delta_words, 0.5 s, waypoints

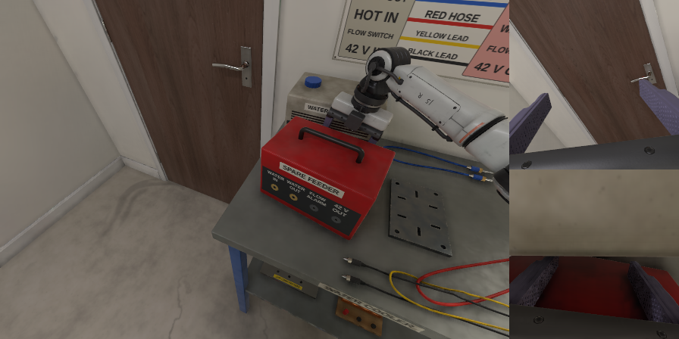R 228 437 476, -14 99 4, 80 14 -58, 100. L -318 -30 249, 5 15 99, 94 31 -10, 128. Base. Head -5 46. Camera 1365, 0 72 70, 100 0 0

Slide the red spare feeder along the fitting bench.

R left 9 down 1 near 12 tipaway 0 L right 0 B500500500
